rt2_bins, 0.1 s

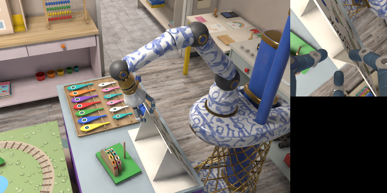R 485 66 292, -39 2 -92, -43 88 20, 40, tips 0 -29 146, 24 14 146, -24 14 145. Base. Camera 836 960 1140, -29 -73 -62, -94 35 2

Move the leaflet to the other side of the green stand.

0 127 128 128 128 128 128 181 128 124 130 134 132 131 122 132 130 128 128 128
